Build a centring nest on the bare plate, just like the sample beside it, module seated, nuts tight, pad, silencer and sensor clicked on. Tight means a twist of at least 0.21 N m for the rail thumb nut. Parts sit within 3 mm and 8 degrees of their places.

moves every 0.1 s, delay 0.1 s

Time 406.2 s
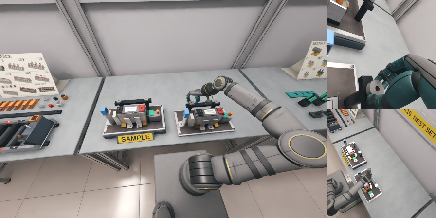C553 R543627359498600498422500563021t513521604i518556606m503554605e590572272 E494553

hold
hold
R500502501500508500500
R500502501500518500500
R500501501499536499500
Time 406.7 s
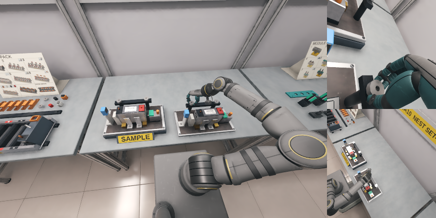C553 R543627359498600498427500569021t512521604i519555605m503554605e588570270 E494553

R500500501499552499500
R500500502499562499500
R500500502500565499500
R500502502499564499500
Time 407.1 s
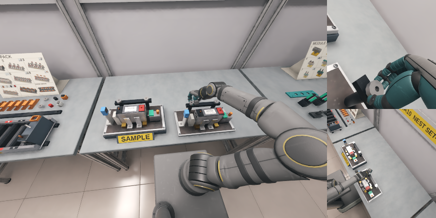C553 R544627359499600499482501598021t512520605i519555605m503554605e563550263 E494553

R499504501498562500500t504519494m501498500
R500504501498563500500e453491518
R500503502498565500500e466497526
R501502502499568498500
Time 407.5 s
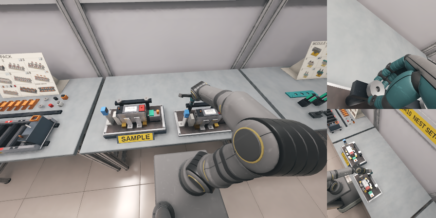C553 R544628359497600497551504586021t511521604i519554605m504554605e543545267 E494553

R501501502499570497500e442506538
R501501501499570497500t507519494i498488496
R500500501499570497500
R500500501499570498500
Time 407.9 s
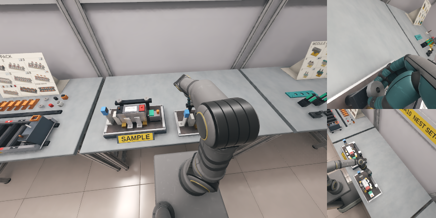C553 R545628359498600498597503524021t511519604i518553605m504553605e524548280 E494553

R500501501498570498500
R500501501498569499500
R500501501498569499500
R500501501498569500500t508520495i500489497
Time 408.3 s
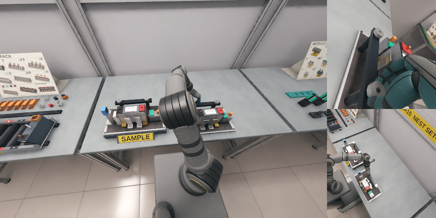C553 R545628359499600499585501447021t511520604i517554605m504554605e509560297 E494553

R500501501498569500500
R500501501498569500500
R500500501498569500500e522525535
R501500501498555500500e523514524
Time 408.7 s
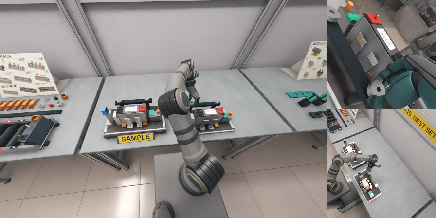C553 R544628359499600499522499403021t512521604i518555605m504554605e511572311 E494553

R501500501499534500500
hold
hold
R502500501500501501500
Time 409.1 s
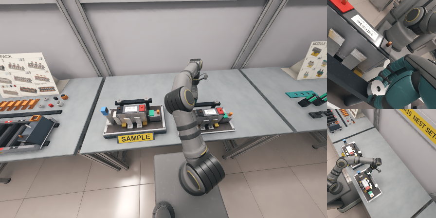C553 R544628359499600498493498400021t512521604i518555605m504555606e515573314 E494553

hold
Rt508518495i499486496
Rt506513497i499490497m500497499
Rt502504499i500497499m500499499
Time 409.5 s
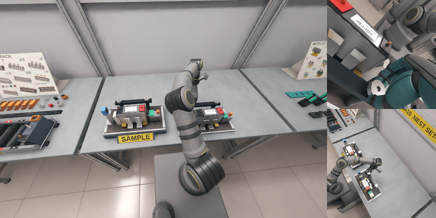C553 R544628359499600498492498400021t512521604i518556606m504555606e515573314 E494553

Rt500499500i500501500m500501500
Rt500499500i500501500m500501500
Rt500498500i500501500m500502500
Rt500498500i500502500m500502500
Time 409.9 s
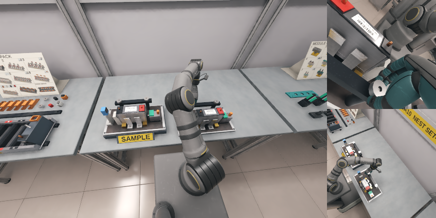C553 R544628359499600498492498400026t512519604i518558606m503557606e515574314 E494553

Rt500494500i500507500m501507500
Rt501493500i500509499m501510499
Rt501495500i500506499
Ri500502500m500503500
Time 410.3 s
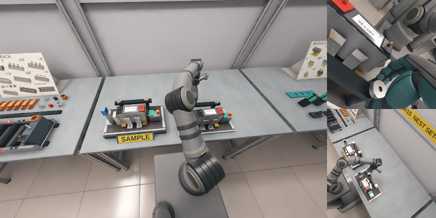C553 R544628359498600498493498400040t512513604i518566605m504566605e515573314 E494553

R500499500500498500500
R500500500500492500500
R500500500500481501500
R501500500501463501500e488490486
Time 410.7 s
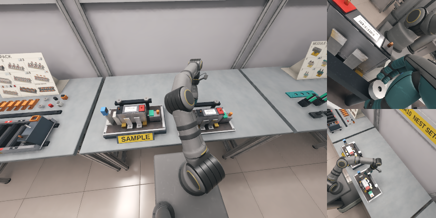C553 R544628359498600498501498400040t513513604i518565605m504566605e514573313 E494553

R500499501502447501500
R500499501502437501500
R500499501501432501500e483471459
R501499501501430500500
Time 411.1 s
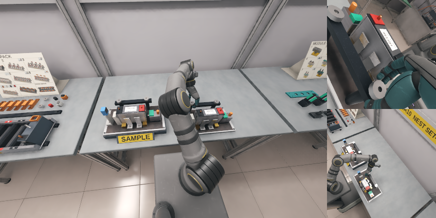C553 R544628359497600499560501420040t513513604i518565606m504566605e508567304 E494553

R500499501501430500500e503462448
R500499501501430500500
R499500502501430501500e531461445
R500500501502430501500
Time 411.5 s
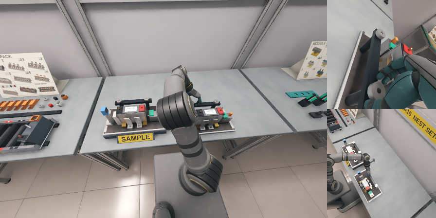C553 R545627359498600498599502487040t513513604i518565606m504566605e511554287 E494553

R499500501502430501500
R498502500501430501500
R497503500501430501500e604489465
R497504501501430502500
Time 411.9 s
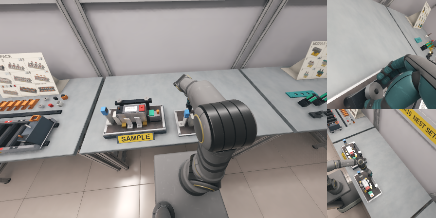C553 R544627359498600497579503562040t513513604i518565606m504566605e537545273 E494553

R498501501502431502500
R499498501503431502500
R500499500503431501500
R501500500502431501500
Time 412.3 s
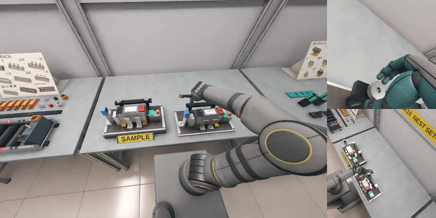C553 R543627359498600498511502599040t513513604i518565606m504566605e570553265 E494553

R501501500502431501500
R501502500501431502500
R500502500501430502500
R499502500501430502500
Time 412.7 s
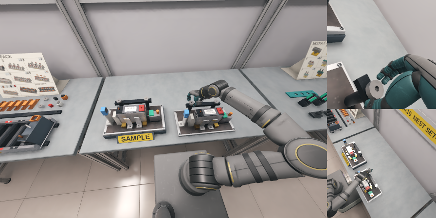C553 R544627359499600498438501578040t513513604i518565606m504566605e595581270 E494553

R499502499502430502500e511559553
R500501499502430502500
R501501499501430502500
R501500500501430501500e476517562
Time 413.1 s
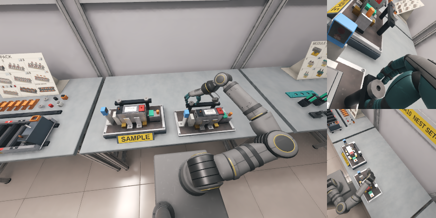C553 R544628359498600499401498510040t513513604i518565606m504566605e597597288 E494553

R500500500501430501500
R500499500501430501500e463488552
R500499500501430500500e458469543
R500498500502430500500e453453534
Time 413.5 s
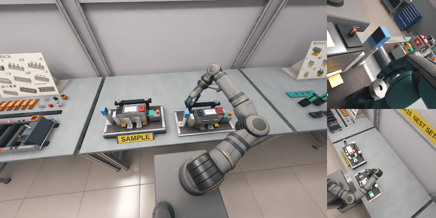C553 R544629358497600498424497436040t513513604i518565606m504566605e586596305 E494553

R501497501502436500500e449443523
R502495501501455500500e459453512
hold
hold
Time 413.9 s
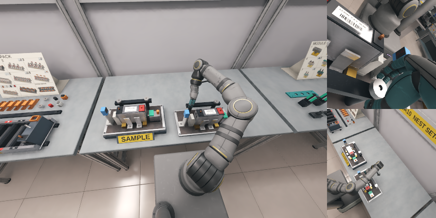C553 R544628359498600498471497404040t513513604i518565606m504566605e573582311 E494553

hold
hold
Rt500501501i500499500m500499500
R499500500t500505501i500495500m500495500
R498500499t500505500e498495499
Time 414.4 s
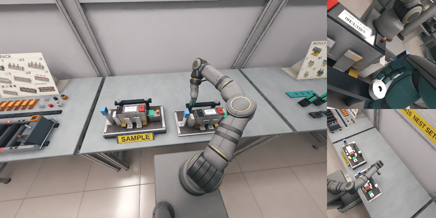C553 R544628359498600498473498404040t513513605i518565606m504566605e572581311 E494553

Rt500505500i500494500m500495500e498495499
R499499500500501500500t500505500i500494500m500495500
R500500500500507500500t500504500i500494500m500495500e500495496
R500501500500517500500t500500499i500494500m500494500
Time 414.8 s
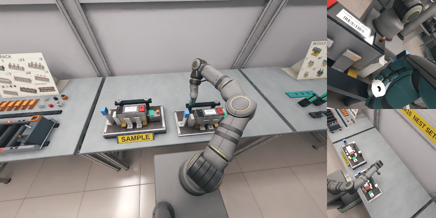C553 R544628358498600498472498404027t513518605i518558606m504559606e571580311 E494553

R500501500500535500500t500499500i500499500m500494500
R500500500499552500500m500494500
R500500500499563499500t501502500i500496499m500499499
R500499501498568499500t501509498i500492498m500497498
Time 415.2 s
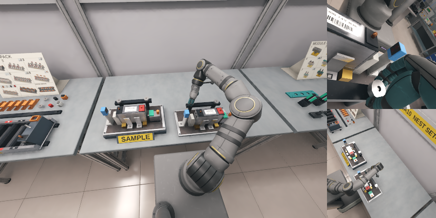C553 R543628358498600499436498423026t512517605i518557606m504555606e576575304 E494553

R500499501498570499500t501515496i499488496m500495497
R500499502499571500500t502518495i499487496m500493497
R500499502499571500500i499487496
R500499502499571500500
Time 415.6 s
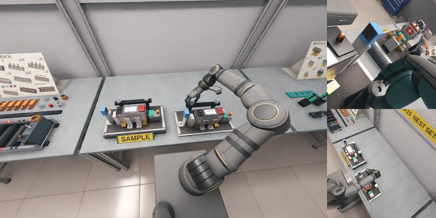C553 R543628358499600498400499490022t513520604i518554605m504554605e578564287 E494553

R500498502499571500500
R500498502499570499500m500494498
R500498501499568499500t501518495
R501499501499565499500e435472470
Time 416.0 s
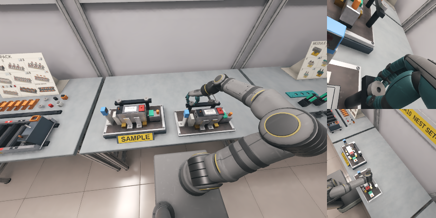C553 R543628359498600498424500565022t513519604i518553605m504554605e563550271 E494553

R502501501498560499500e448482478
R502501501498553499500
R502500501499548500500
R501500501500545499500e475496494
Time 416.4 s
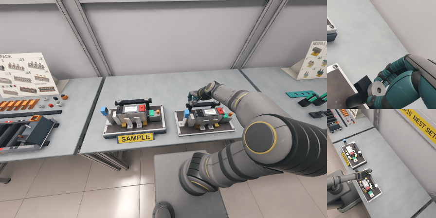C553 R543628359498600497481502598021t512520604i518553605m503554605e547545265 E494553

R501500500499543499500
R500500500499542499500
R501500500499546499500
R501500500499554498500
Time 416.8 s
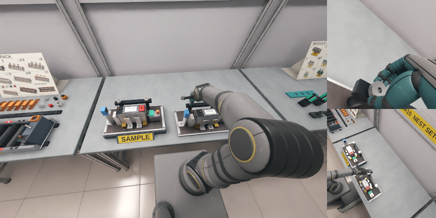C553 R543629359497600497530504595021t511520604i518553605m503555605e542545265 E494553

R502500500499563497500t505516496m500492497
R502500500499568497500e460506537
R502500499498570497500e441513541
R501498499498570497500
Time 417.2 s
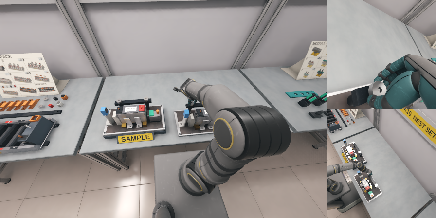C553 R544629360496600498584505553021t513520604i518553605m503554604e531546277 E494553

R500497499499570497500t501517495m501495499
R499498499499570497500e439538549
R499499500498569498500
R499499500498569498500
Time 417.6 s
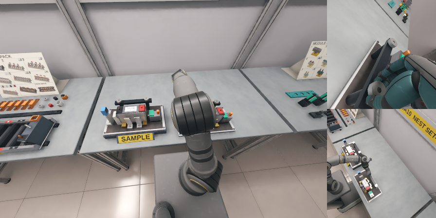C553 R545628359498600499597502476021t513520604i518553605m503554605e511556292 E494553

R498499500498569499500
R498499500498569499500e507536547
R498499500498569500500
R498498500498569500500
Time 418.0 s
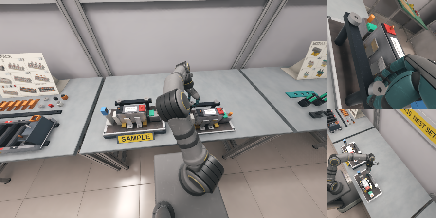C553 R544628359499600499551500414021t513520604i518554605m503555605e510569308 E494553

R498498500498559500500e521516525
R498498501498538500500
hold
hold
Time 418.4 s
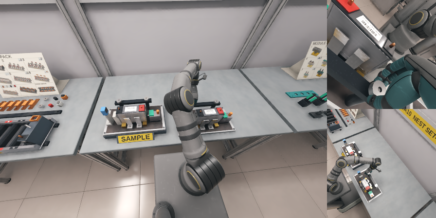C553 R544629358498600498493498400021t513521604i518554605m503555605e515573314 E494553

hold
R499498501
Rt501513497i499489497
Rt500505499i499496499m500498499
Rt500499500i500501500m500501500
Rt500499500i500501500m500501500
Rt500498500i500502500m500502500
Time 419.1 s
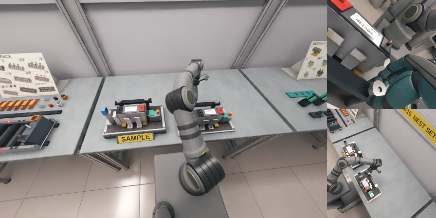C553 R544629358498600498490498401024t513519604i518556606m503556605e516573314 E494553

Rt500498500i500502500m500502500
Rt500495500i500506500m500506500
R499498500500500500500t500493500i499511499m500508500
Rt500496500
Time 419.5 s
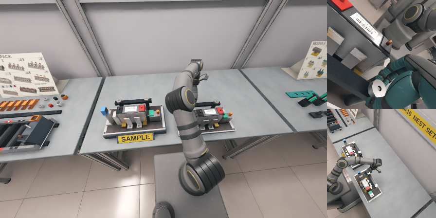C553 R544628358498600498490498401034t513515604i518562606m503562605e515573314 E494553

Ri499505499
R501499500500499500500i500501500
R501499500501493500500i500499500
R501499500501484500500
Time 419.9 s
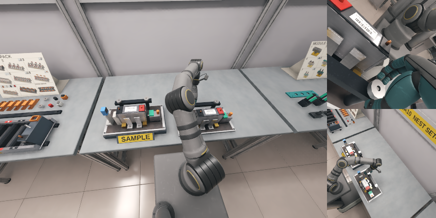C553 R544628358498600498492498400040t512513604i518567605m503565605e515573314 E494553

R501500501501467501500
R501500501501450501500e483486480
R501500501501438501500
R500499501501432501500e483472460
